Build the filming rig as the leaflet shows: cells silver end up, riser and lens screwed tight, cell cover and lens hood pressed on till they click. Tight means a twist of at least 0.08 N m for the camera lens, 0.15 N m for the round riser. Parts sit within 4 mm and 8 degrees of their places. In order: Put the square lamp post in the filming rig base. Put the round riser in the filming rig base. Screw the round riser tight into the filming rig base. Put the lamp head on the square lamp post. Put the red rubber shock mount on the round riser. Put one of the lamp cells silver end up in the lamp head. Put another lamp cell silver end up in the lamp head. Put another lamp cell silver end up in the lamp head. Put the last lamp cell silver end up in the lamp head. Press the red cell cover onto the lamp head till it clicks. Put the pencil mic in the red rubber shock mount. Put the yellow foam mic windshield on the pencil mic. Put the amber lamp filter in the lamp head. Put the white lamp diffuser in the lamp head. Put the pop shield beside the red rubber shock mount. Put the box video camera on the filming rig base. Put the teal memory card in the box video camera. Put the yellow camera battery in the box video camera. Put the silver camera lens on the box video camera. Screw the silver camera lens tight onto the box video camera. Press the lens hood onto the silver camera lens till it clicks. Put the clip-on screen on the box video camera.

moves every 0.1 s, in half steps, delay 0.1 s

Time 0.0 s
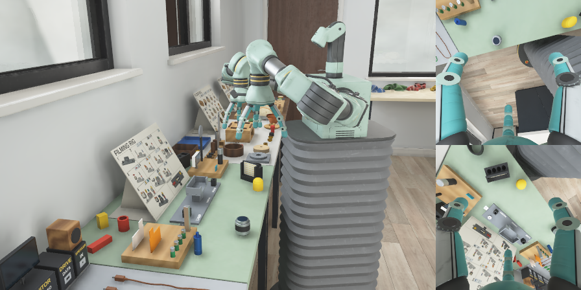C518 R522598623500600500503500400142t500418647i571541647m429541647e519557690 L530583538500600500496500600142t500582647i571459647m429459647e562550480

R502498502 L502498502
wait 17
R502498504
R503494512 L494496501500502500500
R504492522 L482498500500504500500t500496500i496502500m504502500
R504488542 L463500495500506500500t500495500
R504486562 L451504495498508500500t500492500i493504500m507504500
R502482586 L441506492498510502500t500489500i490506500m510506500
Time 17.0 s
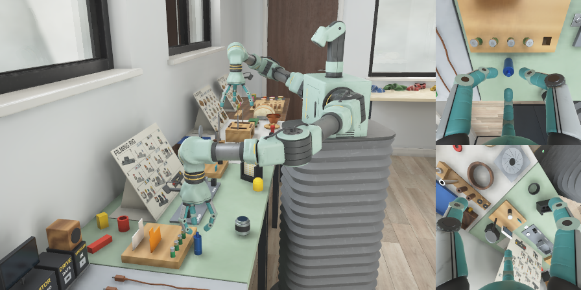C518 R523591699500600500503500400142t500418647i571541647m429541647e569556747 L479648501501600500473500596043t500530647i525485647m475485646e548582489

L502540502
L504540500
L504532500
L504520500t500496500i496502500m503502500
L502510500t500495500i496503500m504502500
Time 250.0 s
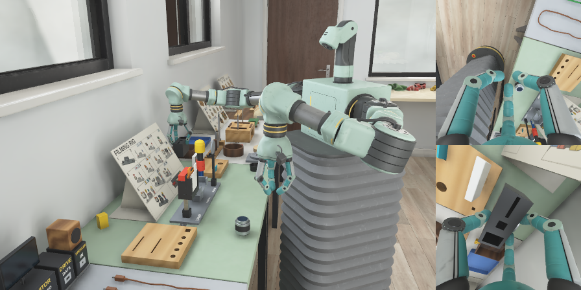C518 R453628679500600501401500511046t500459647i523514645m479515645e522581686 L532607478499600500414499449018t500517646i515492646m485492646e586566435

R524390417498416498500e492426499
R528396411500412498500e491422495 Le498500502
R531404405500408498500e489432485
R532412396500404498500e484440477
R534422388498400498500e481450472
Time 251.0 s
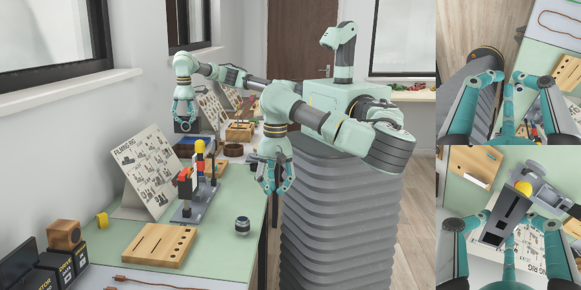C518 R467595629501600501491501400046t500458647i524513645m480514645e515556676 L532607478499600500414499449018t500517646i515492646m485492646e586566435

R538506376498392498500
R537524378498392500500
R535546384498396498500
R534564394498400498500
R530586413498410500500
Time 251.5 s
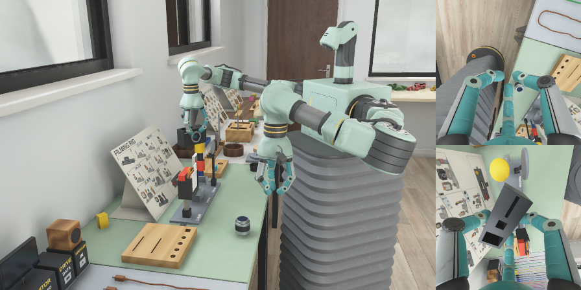C518 R475603601502600501571499429046t500458647i524513645m480514645e507558663 L532607478499600500414499449018t500517646i515492646m485492646e586566435

R525598429498422500500
R518602454498438500500t500534487i490479491m514474487
R511592473500454500500
R507574489500470500500
R506552497500482500500
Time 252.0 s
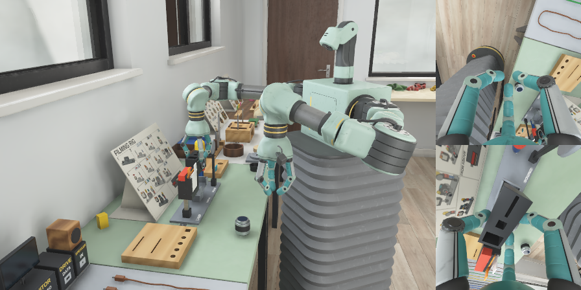C518 R479626590502600501596499471046t500458647i524513645m480514645e503570656 L532607478499600500414499449018t500517646i515492646m485492646e586566435

R504530502
R502512502
R502504502
R502500502
R502500502
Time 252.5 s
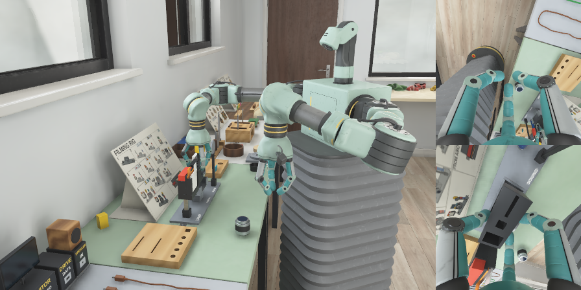C518 R479631590502600501597498474046t500458647i524513645m480514645e503573656 L532607478499600500414499449018t500517646i515492646m485492646e586566435

R502500502500500502500
hold
hold
hold
R502496500
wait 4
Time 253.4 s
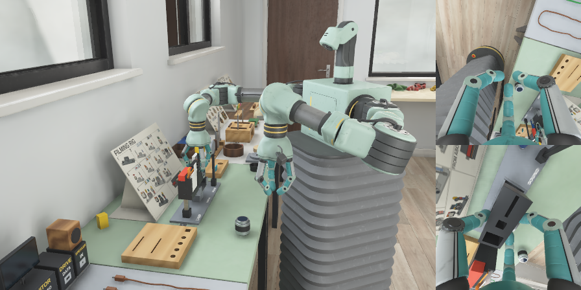C518 R479632590501600501597499474046t500458647i524513645m480514645e503573656 L532607478499600500414499449018t500517646i515492646m485492646e586566435

hold
R502494504
R502496504
hold
R502496502
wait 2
R500496504498502496500
R498496504493502493500
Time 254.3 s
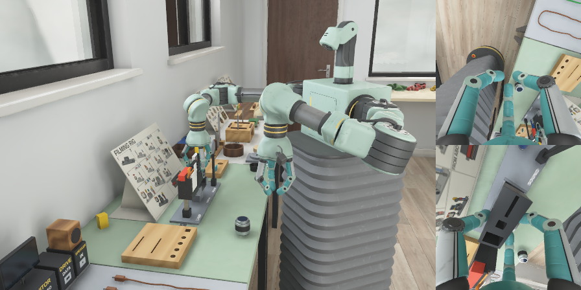C518 R479632591501600501597499474046t500458647i524513645m480514645e503573656 L532607478499600500414499449018t500517646i515492646m485492646e586566435

R498498504491504491500
R498498504491502491500i490479492m513475488
R498500504493502493500
R498502504
R500500504498500498500
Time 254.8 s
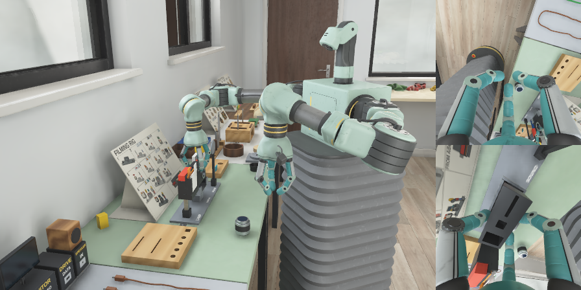C518 R478633591509599495596490473046t500458647i524513645m481514645e504576658 L532607478499600500414499449018t500517646i515492646m485492646e586566435

R501498506
R501496506500500500500
R501496506502500502500
R502498502505500506500
R504500500507500509500
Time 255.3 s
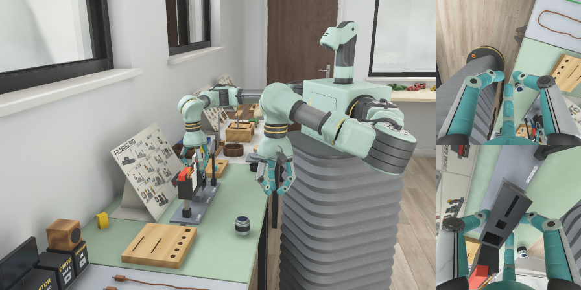C518 R478634592509599495596490472046t500458647i524513645m480514645e504576659 L532607477499600500414499449018t500517646i515492646m485492646e586566435

R506504497509500511500
R506504497509498511500
R506506497507498509500
R506504497507500505500
R504502500504500504500
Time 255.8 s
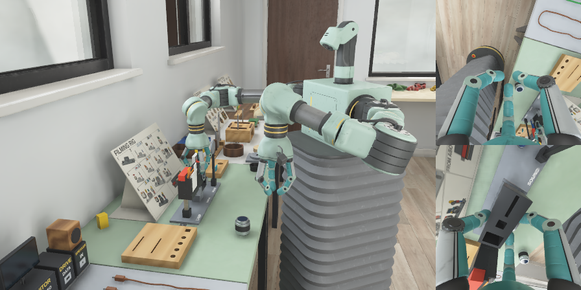C518 R479636591503600500596498472046t500458647i524513645m480514645e503576657 L532607477499600500414499449018t500517646i515492646m485492646e586566435

hold
hold
R502496502
hold
hold
R502502500
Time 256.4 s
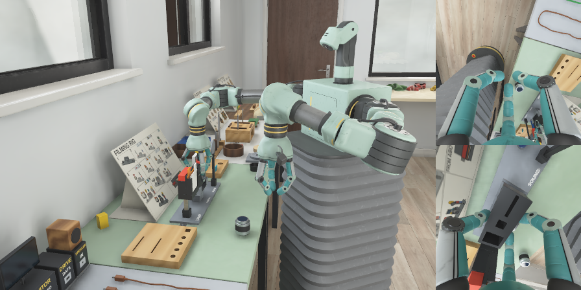C518 R479636591502600502596499472046t500458647i524513645m480514645e503576656 L532607477499600500414499449018t500517646i515492646m485492646e586566435

R504508500
R504514500
R504514502502500502500
R504510502
R502508500t500527491i490487494m512483491
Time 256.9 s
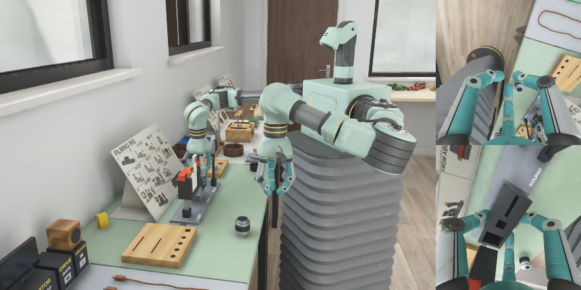C518 R479640591501600503596499472046t500458647i524513645m481514645e503578656 L532607478499600500414499449018t500517646i515492646m485492646e586566435

R502504502t500510498i497495498m504494498
Rt500499500i501500500m499500500
Rt500498500i502501500m498501500
Rt500497500i504501500m496501500
Rt500497500i505501500m496501500
